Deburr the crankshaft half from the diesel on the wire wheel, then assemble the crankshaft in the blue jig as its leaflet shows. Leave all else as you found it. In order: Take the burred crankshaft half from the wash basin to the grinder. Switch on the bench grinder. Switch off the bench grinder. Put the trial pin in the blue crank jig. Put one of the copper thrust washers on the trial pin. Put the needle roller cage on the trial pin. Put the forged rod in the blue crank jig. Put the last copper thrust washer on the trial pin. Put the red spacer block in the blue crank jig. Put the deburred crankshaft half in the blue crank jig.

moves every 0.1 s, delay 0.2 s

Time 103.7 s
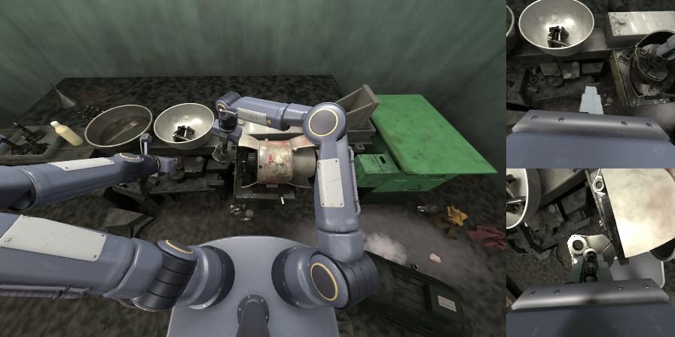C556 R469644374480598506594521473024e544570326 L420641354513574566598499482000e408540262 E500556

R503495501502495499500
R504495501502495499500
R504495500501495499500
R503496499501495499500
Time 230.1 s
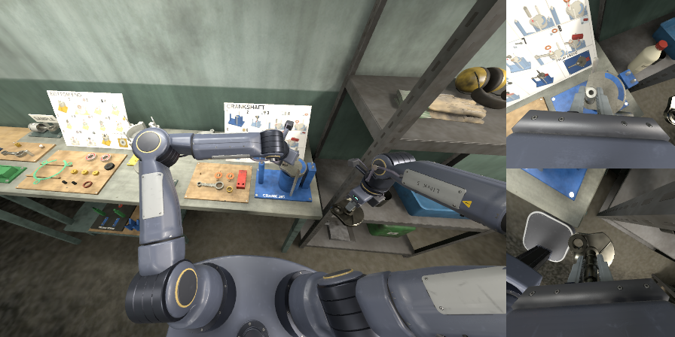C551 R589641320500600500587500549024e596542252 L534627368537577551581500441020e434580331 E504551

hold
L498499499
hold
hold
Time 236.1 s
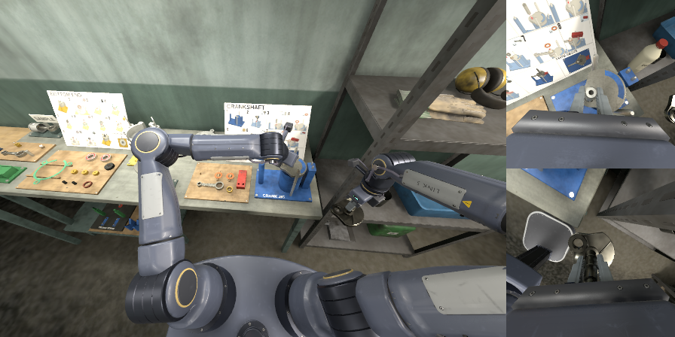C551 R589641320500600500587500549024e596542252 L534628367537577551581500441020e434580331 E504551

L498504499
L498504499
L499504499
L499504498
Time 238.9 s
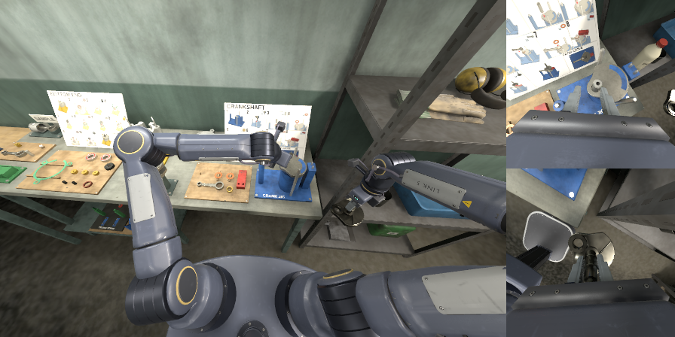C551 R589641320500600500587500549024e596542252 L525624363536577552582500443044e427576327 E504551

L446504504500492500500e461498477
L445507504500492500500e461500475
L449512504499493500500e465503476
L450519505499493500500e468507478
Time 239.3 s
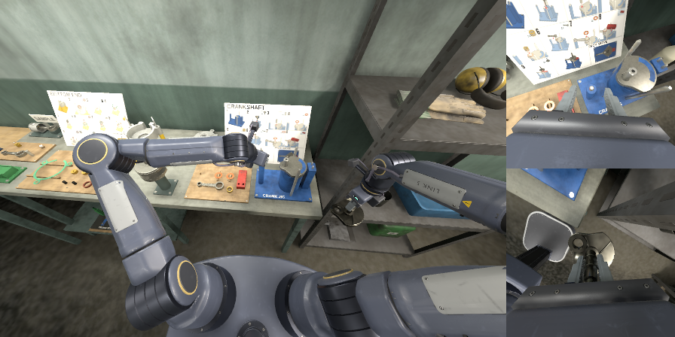C551 R589641320500600500587500549024e597542252 L503625365530577556588500452052e411574318 E504551

L454525506500494500500e472511481
L458532507500495501500e475515485
L462536507500495501500e479520490
L466537507500496500500e482521492
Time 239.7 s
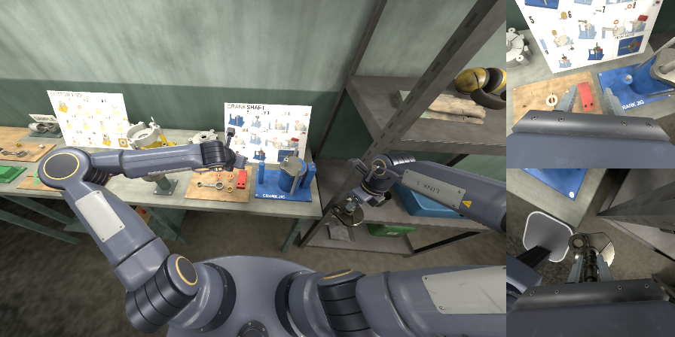C551 R589641320500600500587500549024e597542252 L484634367525577558592500461052e397577309 E504551

L469539506500496500500e483523494
L480536505500497500500
L489533504
L497526504
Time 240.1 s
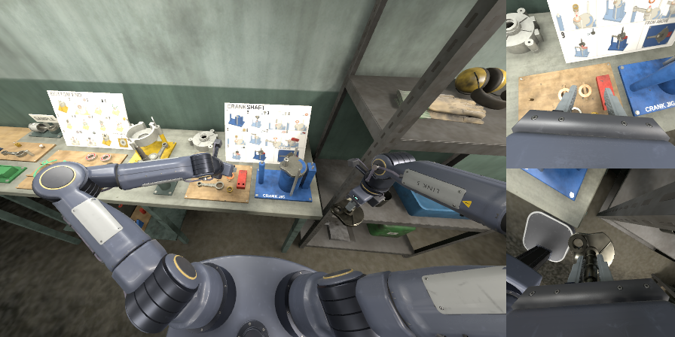C551 R589641320500600500587500549024e597542252 L471650370521578559594500466052e389585305 E504551

L499520503
L500511501
hold
hold
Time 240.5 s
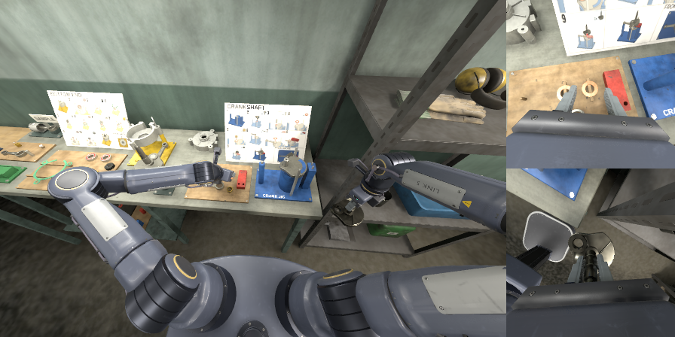C551 R589641320500600500587500549024e597542252 L469660372521578559594500467052e388593307 E504551

hold
hold
hold
hold
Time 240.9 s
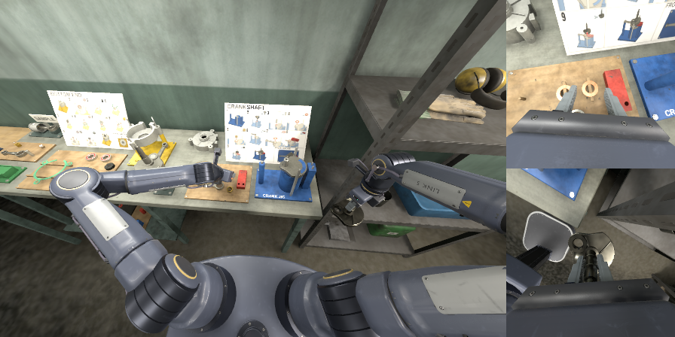C551 R589641320500600500587500549024e597542252 L469661372521578559594500467052e388594307 E504551

L500499499
hold
hold
L500499499
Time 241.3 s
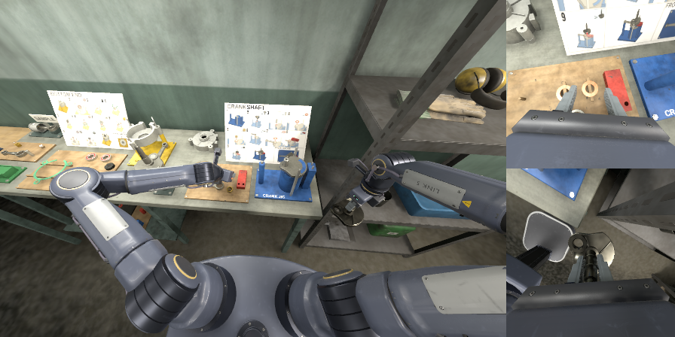C551 R589641320500600500587500549024e597542252 L469660372521578559594500467052e388594307 E504551

hold
hold
L501507503
L502514506
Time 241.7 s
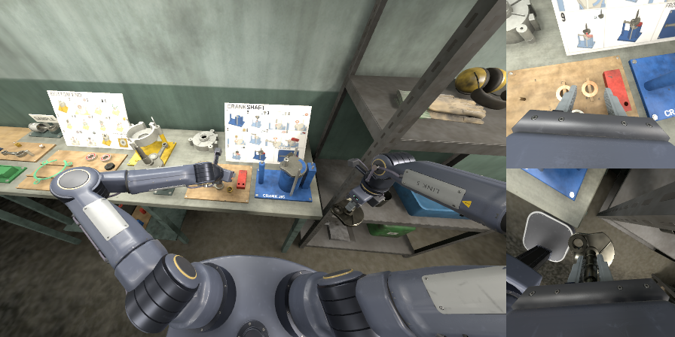C551 R589641320500600500587500549024e597542252 L470660372521578559594500467052e388594308 E504551

L503518508500499500500e503519510
L502516507
L501513506
L501510505
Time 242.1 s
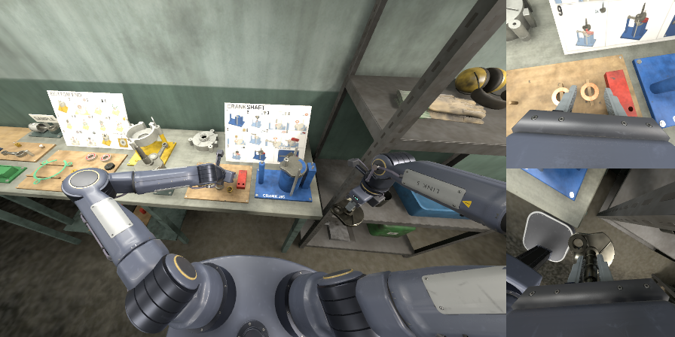C551 R589641320500600500587500549024e597542252 L470665375521578559594500467052e389598310 E504551

L501506502
hold
hold
L499499499500500500480
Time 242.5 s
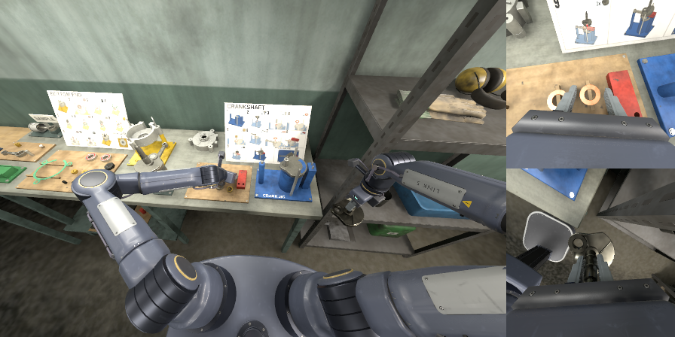C551 R589641320500600500587500549024e597542252 L471670377520578559595500467052e390602312 E504551

hold
hold
hold
hold
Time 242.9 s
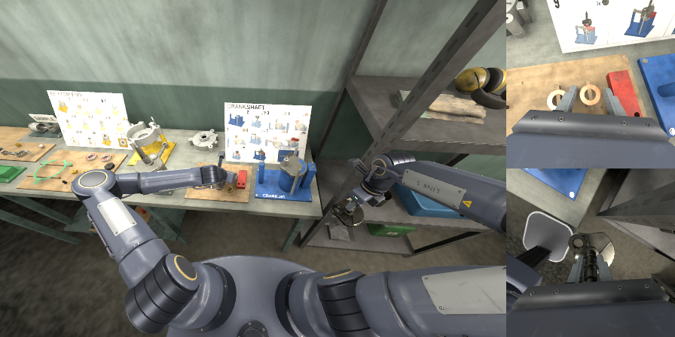C551 R589641320500600500587500549024e597542252 L471670377520578559595500467045e390602312 E504551

hold
L500499499500500500492
hold
hold
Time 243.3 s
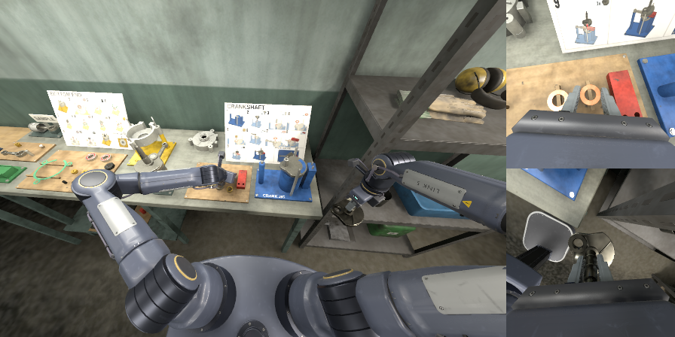C551 R589641320500600500587500549024e597542252 L471670377520578559595500467039e390602312 E504551

hold
hold
hold
L500487499
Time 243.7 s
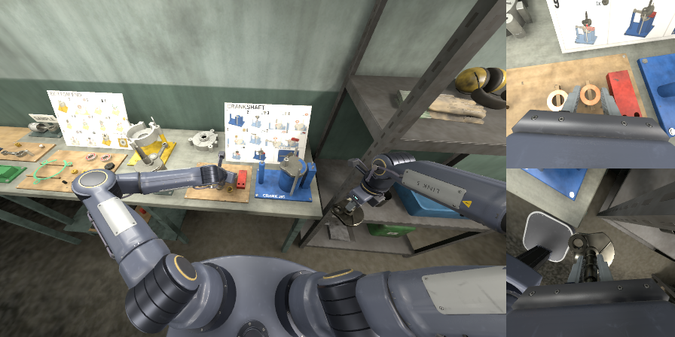C551 R589641320500600500587500549024e597542252 L471670377520578559595500467039e390602312 E504551

L501474499501501500500
L506462498501502500500e501475495
L512457496500504499500e505474496
L518453495500505500500e509471498
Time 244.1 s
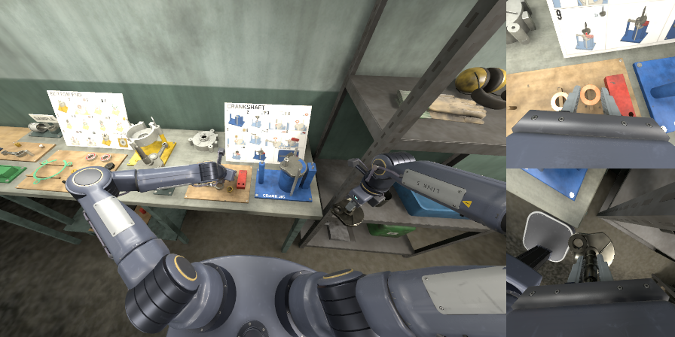C551 R589641320500600500587500549024e597542252 L472663377521578560594500467039e390598312 E504551

L523449495500506500500e512469499
L525447494500507500500e513472500
L527448493500507500500e514475501
L531453493500507500500e517480505
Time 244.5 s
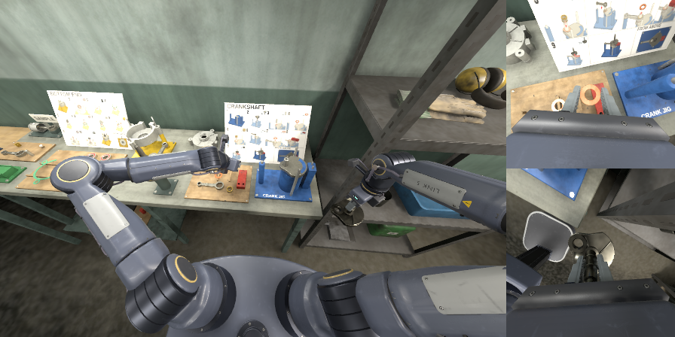C551 R589641320500600500587500549024e597542252 L478647376524578558592500461039e393586310 E504551

L537457492500507500500e523483510
L543466492500506500500e528487516
L549473491501506499500e534490520
L552483491501506499500e538495523
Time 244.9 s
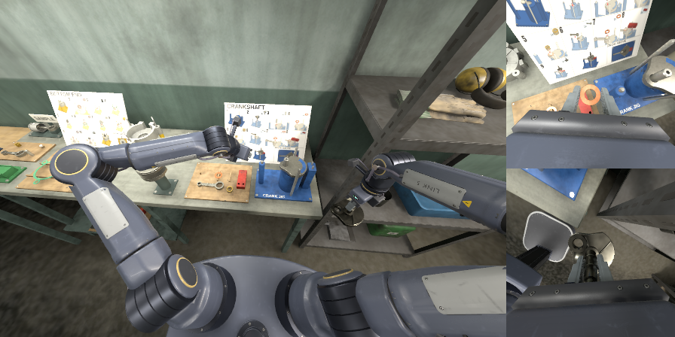C551 R589641320500600500587500549024e597542252 L493625373531578555587500451039e400577312 E504551

L554490491500505500500e542498524
L555494491500505500500e546500523
L554496491500505500500e545501520
L546501492501504499500e540504516
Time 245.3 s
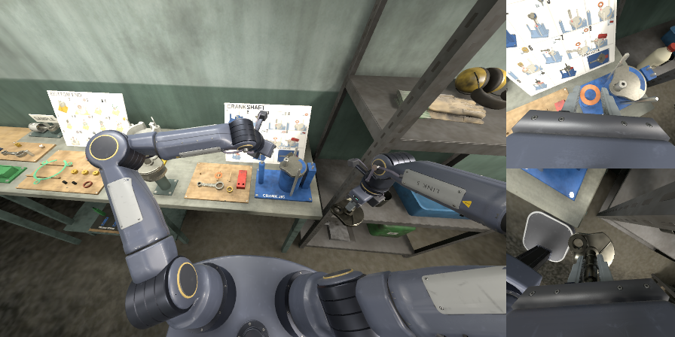C551 R589641320500600500587500549024e597542252 L516619370535578552583500445039e416574321 E504551

L538506493501503499500e533506513
L521513495
L506514497
L499511499
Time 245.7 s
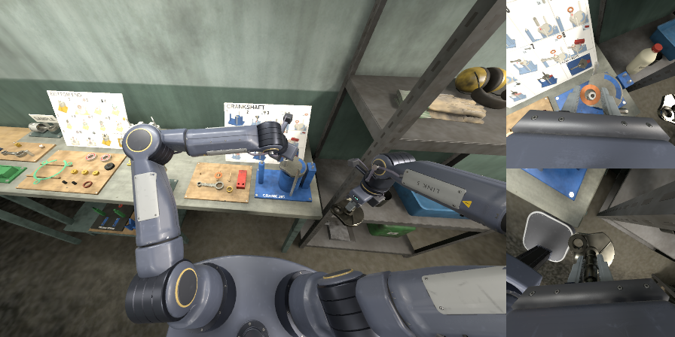C551 R589641320500600500587500549024e596542252 L534620367538577551580500440039e432575328 E504551

L498504499
hold
hold
hold
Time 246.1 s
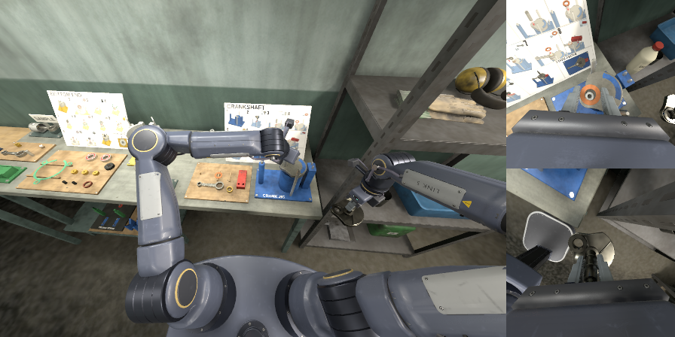C551 R589641320500600500587500549024e596542252 L534624367538577551580500440039e434577330 E504551

hold
hold
L498499499
hold
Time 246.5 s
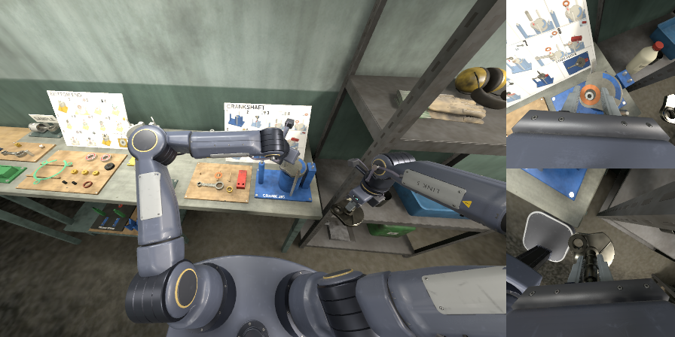C551 R589641320500600500587500549024e596542252 L534624367538577551580500440039e434577330 E504551

L498499499
hold
hold
hold
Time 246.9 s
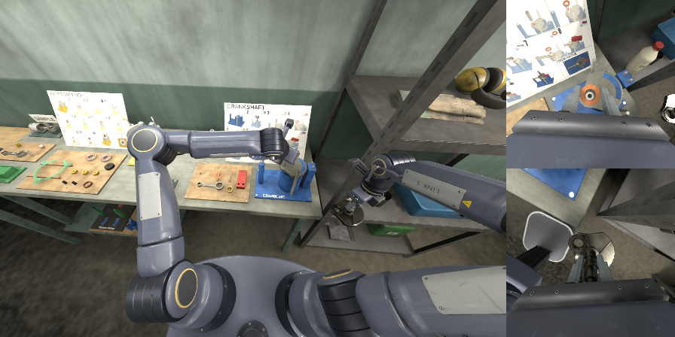C551 R589641320500600500587500549024e596542252 L534624367538577551580500440039e434577329 E504551

hold
hold
L498501499
L497504498
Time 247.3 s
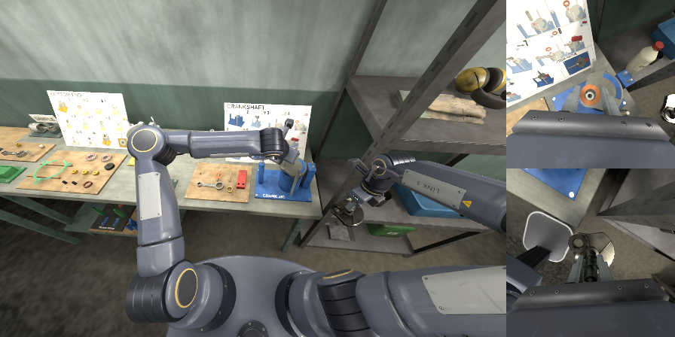C551 R589641320500600500587500549024e596542252 L534624367538577551580500440039e434577329 E504551

L498505498
L498505498
L499505499
L499505499
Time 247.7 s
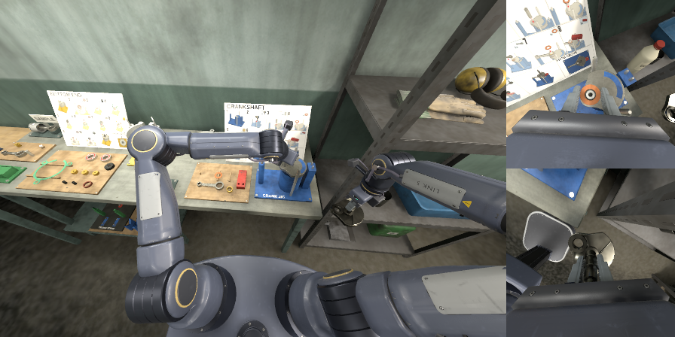C551 R589641320500600500587500549024e596542252 L534626367538577551580500440039e433577330 E504551

L499505499
L499505499
L498505499
L498505499
